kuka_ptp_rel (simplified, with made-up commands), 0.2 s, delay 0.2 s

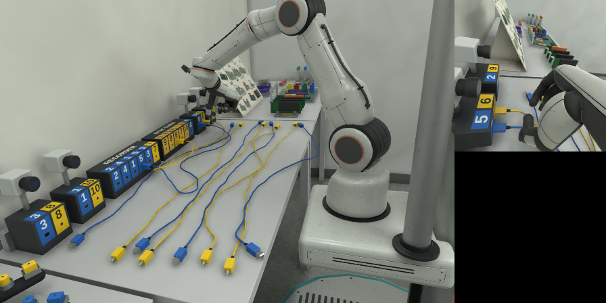R joints 24 22 94 -70 64 109, 615 -412 77, 33 -21 -92, -42 -91 6, 8, tips 25 46 155, 25 88 157, 9 62 106, -14 57 94, -30 55 84. Torso joints 344. Base. Camera 86 826 429, 35 -87 -36, -94 -34 -8

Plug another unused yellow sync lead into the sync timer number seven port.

PTP_REL {A1 -0.41, A2 3.23, A3 -4.72, A4 -1.24, A5 8.11, A6 1.31}
GRIP(7.5)
